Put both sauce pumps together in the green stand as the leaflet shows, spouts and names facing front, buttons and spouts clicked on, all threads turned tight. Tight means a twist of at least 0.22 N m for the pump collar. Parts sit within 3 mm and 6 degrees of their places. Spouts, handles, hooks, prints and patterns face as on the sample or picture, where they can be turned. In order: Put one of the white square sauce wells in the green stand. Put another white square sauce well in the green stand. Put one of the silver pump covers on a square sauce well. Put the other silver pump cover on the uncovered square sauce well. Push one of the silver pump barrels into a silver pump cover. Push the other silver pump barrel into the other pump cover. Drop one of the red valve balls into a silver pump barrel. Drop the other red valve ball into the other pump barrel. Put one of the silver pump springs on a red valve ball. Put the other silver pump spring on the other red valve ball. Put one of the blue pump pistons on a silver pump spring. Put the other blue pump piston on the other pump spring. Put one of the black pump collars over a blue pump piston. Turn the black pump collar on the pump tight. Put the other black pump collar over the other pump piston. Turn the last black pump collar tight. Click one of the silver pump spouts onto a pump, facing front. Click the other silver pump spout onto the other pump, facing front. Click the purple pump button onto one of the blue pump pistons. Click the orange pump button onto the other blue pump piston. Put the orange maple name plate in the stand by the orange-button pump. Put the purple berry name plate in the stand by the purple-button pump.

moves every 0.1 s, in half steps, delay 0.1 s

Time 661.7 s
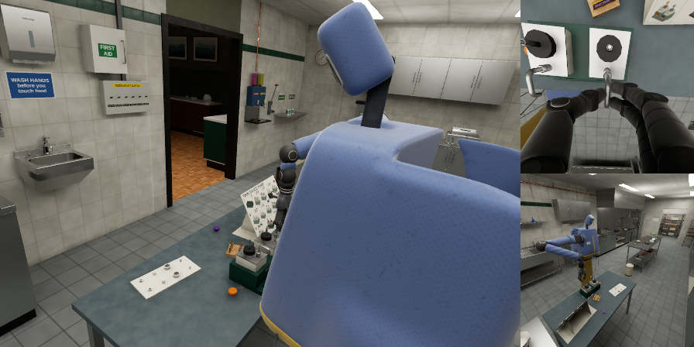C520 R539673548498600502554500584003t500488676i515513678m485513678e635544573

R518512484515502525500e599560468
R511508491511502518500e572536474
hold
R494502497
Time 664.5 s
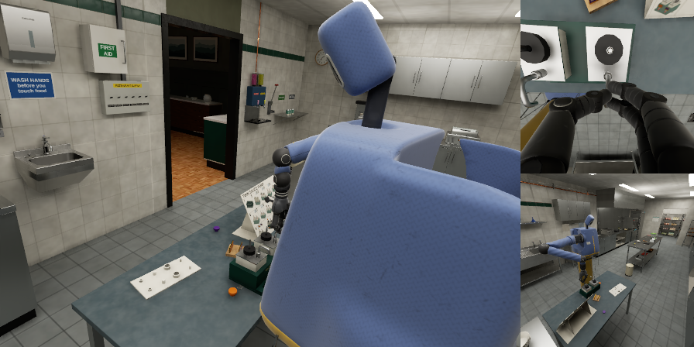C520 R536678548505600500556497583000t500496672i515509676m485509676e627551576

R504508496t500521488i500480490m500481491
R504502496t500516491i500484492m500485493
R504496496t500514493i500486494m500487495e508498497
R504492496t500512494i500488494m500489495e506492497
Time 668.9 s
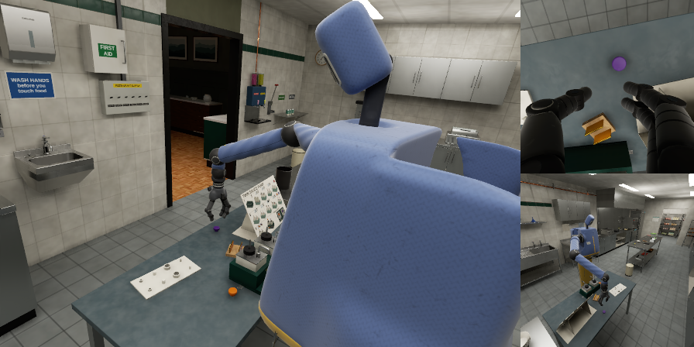C520 R453700613500600499571501570052t500462677i515536678m485536678e542566571

R495562536504502501500
R501544514
R506522500
R504504498
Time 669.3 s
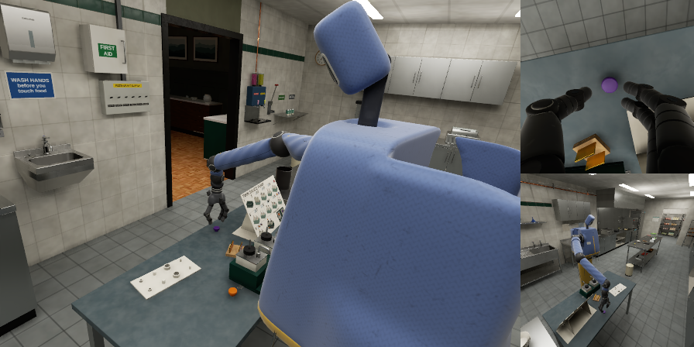C520 R451713622500600499572501569052t500462677i515536678m485536678e532577565

hold
hold
hold
hold
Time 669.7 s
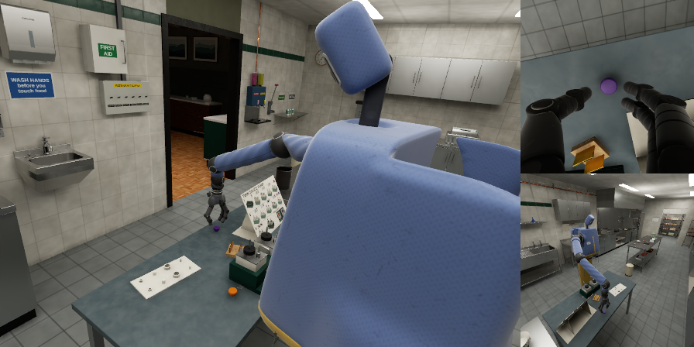C520 R451713622500600500572500569052t500462677i515536678m485536678e533577565

R504498496
hold
hold
R503496497
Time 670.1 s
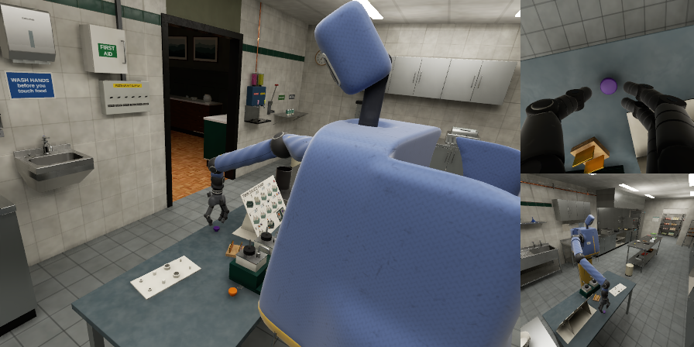C520 R451714622500600500572500569052t500462677i515536678m485536678e533577565

hold
hold
R500512497
R501528499
R501540496
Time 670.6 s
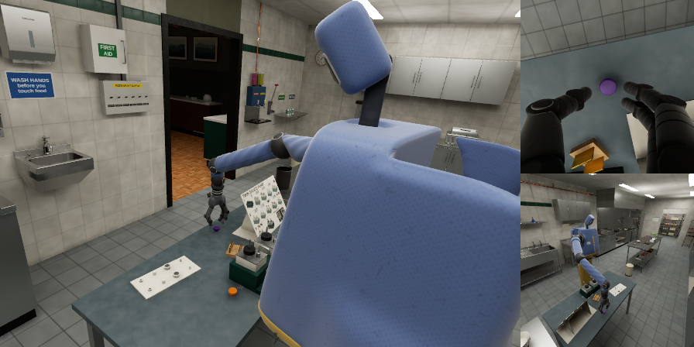C520 R451716622500600500572500569052t500462677i515536678m485536678e533578565

R503540497
R501532496
R501520496
R503506497
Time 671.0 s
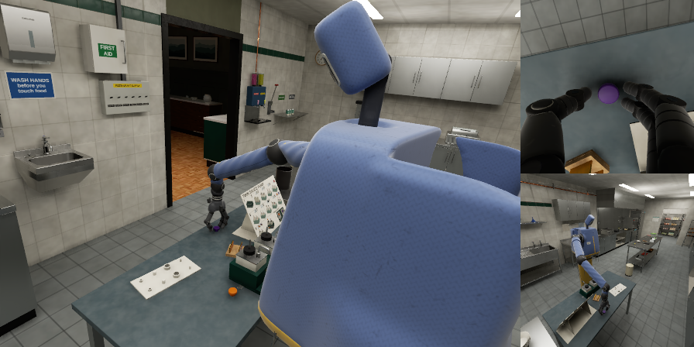C520 R451724622500600500572500569052t500462677i515536678m485536678e529585562

hold
hold
R501496496
Rt500505500i500496500m500496500
Ri500495500m500495500
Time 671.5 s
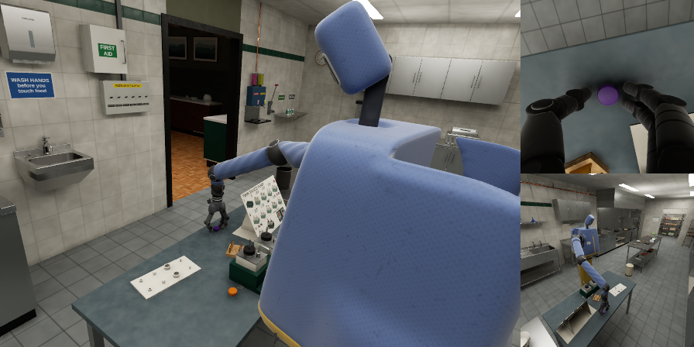C520 R451725623500600500572500569052t500462677i515536678m485536678e529586562

Rt500505500i500495500
Rt500505500i500495500m500496500
Rt500505500i500495500m500496500
Rt500505500i500495500m500496500
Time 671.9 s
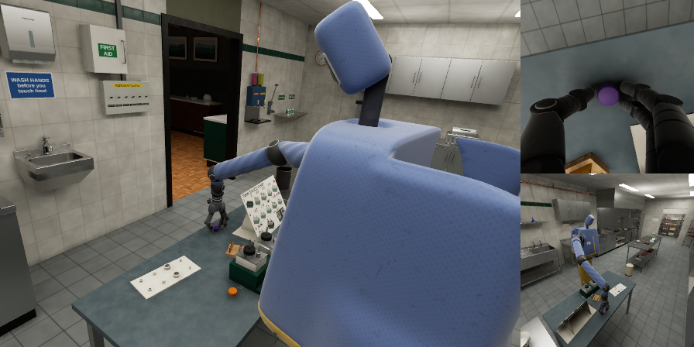C520 R451725622500600500572500569041t500468677i515531678m485531678e529586562

Rt500505500i500495500m500496500
Rt500505500i500495500m500496500
Rt500502500i500495500m500496500
Rt500503499i500498500m500499500
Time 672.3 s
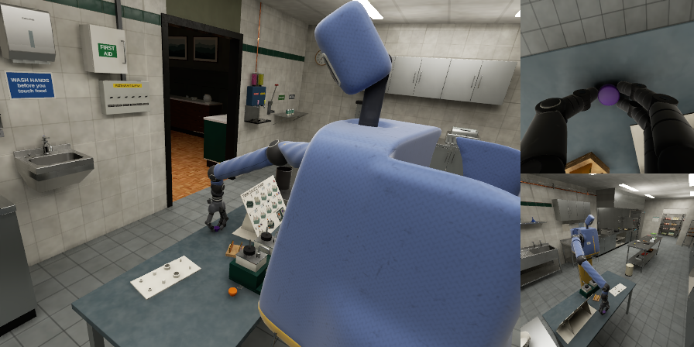C520 R451725623500600500572500569030t500474677i515525678m485527678e529586562

Rt500509497i500494498m500495499
Rt500515494i500490496m500491497
Rt500516494i500488496m500489496
Rt500516494m500488496
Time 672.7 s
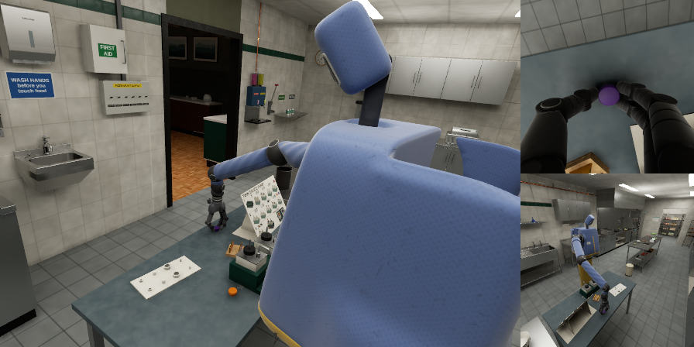C520 R451725623500600500572500569027t500476676i515525678m485526678e529586562

Rt500515495i500487496
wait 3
R501476496
R501454493
R506426481
